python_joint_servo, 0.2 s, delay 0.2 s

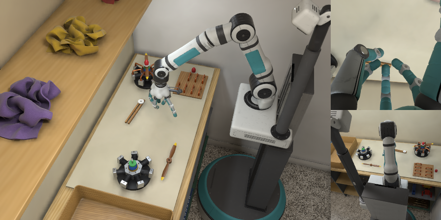R joints -15 19 110 -3 47 -25, 550 121 188, 6 -2 -100, 75 66 3, 25, tips 0 -20 147, 110 -36 130, 12 16 147, -12 16 147, -18 -6 145. Torso joints 729. Base. Camera 178 1287 1487, 19 -65 -74, -96 -28 0
arm.servo_j([-0.257, 0.334, 1.924, -0.047, 0.828, -0.439])
arm.gripper.move(0.025)
arm.move_thumb(0.000, -0.020, 0.147)
arm.move_index(0.110, -0.036, 0.130)
arm.move_middle(0.012, 0.016, 0.147)
arm.move_ring(-0.012, 0.016, 0.147)
arm.move_little(-0.018, -0.006, 0.145)
torso.move(0.729)
base.move(0.000, 0.000, 0.000)

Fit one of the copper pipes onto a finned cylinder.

arm.servo_j([-0.017, 0.273, 2.013, -0.018, 0.791, -0.434])
arm.gripper.move(0.024)
arm.move_thumb(0.000, -0.021, 0.147)
arm.move_index(0.111, -0.037, 0.129)
arm.move_little(0.003, 0.001, 0.130)
